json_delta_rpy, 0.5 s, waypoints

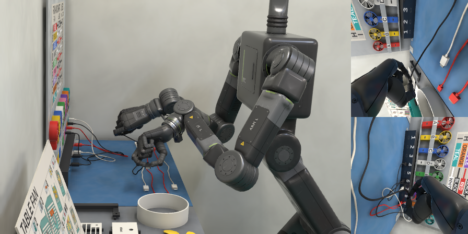R 471 -184 106, 45 -63 -64, 81 59 -1, 2, tips 18 36 106, 18 60 108, 6 46 62, -10 43 55, -22 42 51. L 400 148 97, 11 75 -65, -99 15 0, 5, tips 18 -34 106, 19 -61 108, 6 -46 62, -10 -43 56, -22 -42 50. Base. Camera 546 1598 601, -15 -96 -23, -99 14 6

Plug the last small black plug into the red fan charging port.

{"right": {"position": {"x": 42.4, "y": 118.4, "z": 7.3}, "rotation": {"roll": 0.4, "pitch": -0.1, "yaw": 21.3}, "grip": 0.00, "thumb": {"thumb_x": 2.1, "thumb_y": 19.9, "thumb_z": -14.0}, "index": {"index_x": 3.9, "index_y": -19.1, "index_z": -13.0}, "middle": {"middle_x": 0.0, "middle_y": 0.0, "middle_z": 0.1}, "ring": {"ring_x": -0.3, "ring_y": -0.2, "ring_z": -0.8}, "little": {"little_x": 0.3, "little_y": 0.0, "little_z": 0.4}}, "left": {"position": {"x": -23.2, "y": 2.0, "z": -0.7}, "rotation": {"roll": 0.0, "pitch": 0.2, "yaw": -2.0}, "grip": 0.00, "thumb": {"thumb_x": 0.9, "thumb_y": -9.8, "thumb_z": -4.9}, "index": {"index_x": 1.3, "index_y": 9.0, "index_z": -5.0}, "middle": {"middle_x": 0.0, "middle_y": 0.8, "middle_z": -0.1}, "ring": {"ring_x": -0.1, "ring_y": -0.1, "ring_z": 0.3}, "little": {"little_x": 0.8, "little_y": -0.1, "little_z": 0.7}}}
